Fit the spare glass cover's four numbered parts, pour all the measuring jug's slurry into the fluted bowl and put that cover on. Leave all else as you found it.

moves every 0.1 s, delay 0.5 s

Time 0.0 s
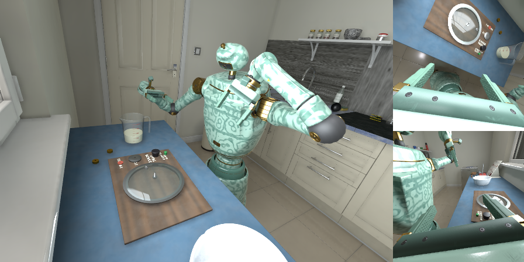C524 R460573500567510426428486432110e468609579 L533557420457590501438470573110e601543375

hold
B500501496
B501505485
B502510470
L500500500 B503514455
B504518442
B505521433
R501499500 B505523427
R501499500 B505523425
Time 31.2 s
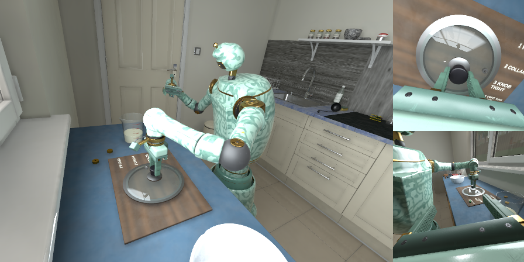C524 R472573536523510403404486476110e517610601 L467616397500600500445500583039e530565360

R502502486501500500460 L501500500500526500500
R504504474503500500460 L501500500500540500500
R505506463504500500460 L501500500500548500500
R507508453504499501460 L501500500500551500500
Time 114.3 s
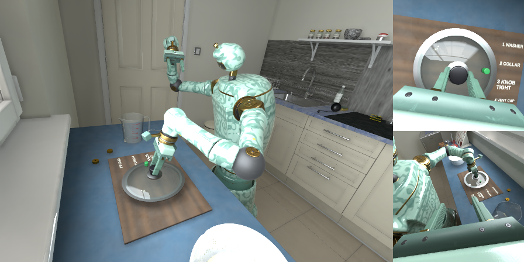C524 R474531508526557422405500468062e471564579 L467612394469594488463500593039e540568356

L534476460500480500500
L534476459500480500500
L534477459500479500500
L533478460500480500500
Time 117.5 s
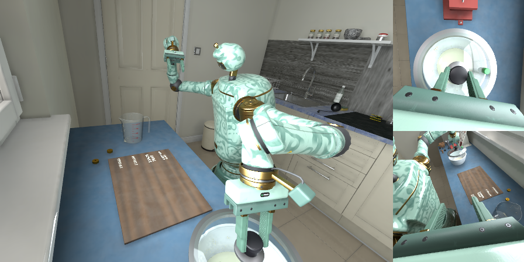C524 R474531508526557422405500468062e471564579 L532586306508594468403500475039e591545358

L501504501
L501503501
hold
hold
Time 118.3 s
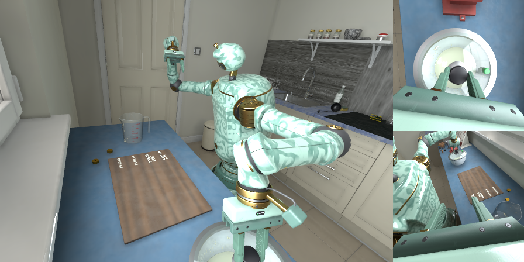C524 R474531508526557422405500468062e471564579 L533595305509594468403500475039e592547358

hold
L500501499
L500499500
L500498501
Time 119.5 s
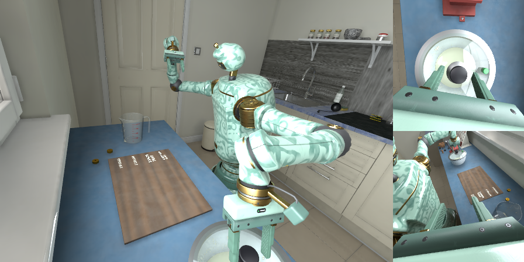C524 R474531508526557422405500468062e471564579 L533593306508594468403500475064e592547358

L497478513e499483503
L499486508500500500500e499490502
L499494503e499496501
hold
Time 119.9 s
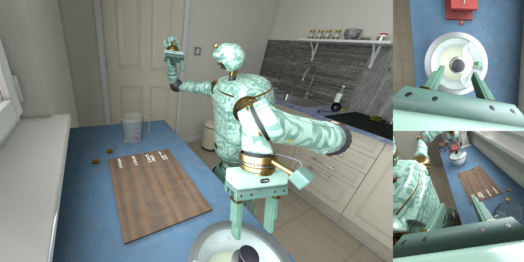C524 R474531508526557422405500468062e471564579 L532578310508594468403500475064e592544358

hold
hold
hold
hold
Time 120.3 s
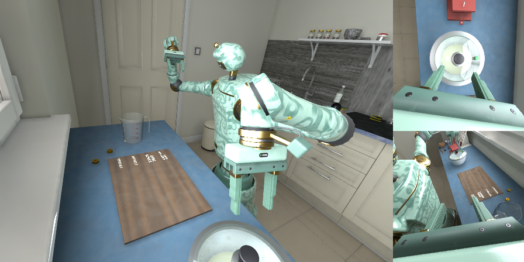C524 R474531508526557422405500468062e471564579 L530570315508594467403500475064e591537359

hold
hold
hold
hold
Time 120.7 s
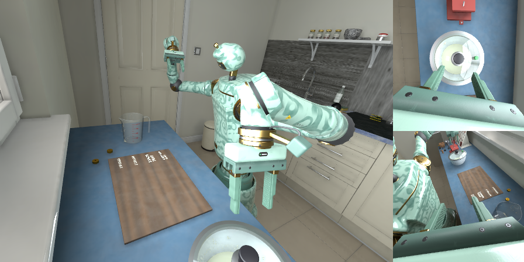C524 R474531508526557422405500468062e471564579 L530570315508594468403500475064e591537359

hold
hold
hold
hold
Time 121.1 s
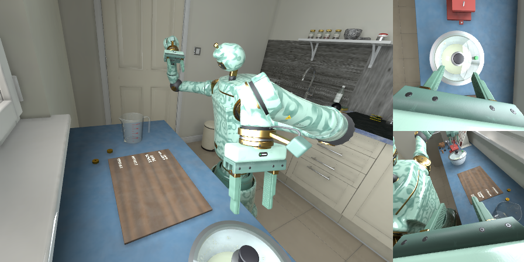C524 R474531508526557422405500468062e471564579 L530570315508594468403500475064e591537359

hold
hold
hold
hold
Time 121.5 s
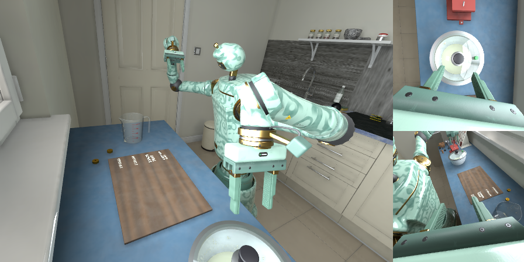C524 R474531508526557422405500468062e471564579 L530570315508594468403500475064e591537359

hold
hold
hold
hold
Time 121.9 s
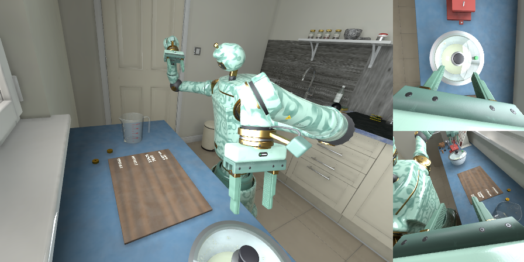C524 R474531508526557422405500468062e471564579 L530570315508594468403500475064e591537359

done
